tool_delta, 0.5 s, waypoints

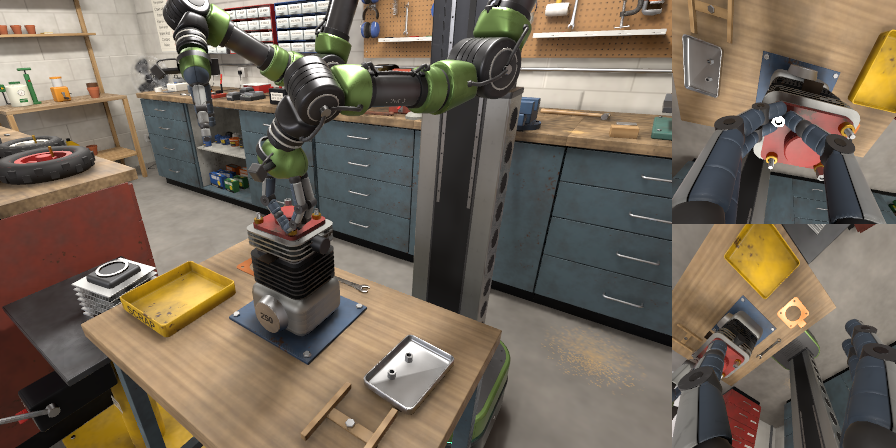R -283 164 834, 0 100 0, -28 0 96, 126, tips 0 -75 146, 12 74 147, -12 74 147. L -96 296 624, 0 100 -2, -88 1 48, 1, tips 0 8 146, 12 -6 146, -12 -14 148. Base. Camera 549, -2 44 90, 100 4 0

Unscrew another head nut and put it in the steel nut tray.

R499500499500500500500i500500500m500500500 L500498499499498413499t500485493i500504497m500515494 B500501501
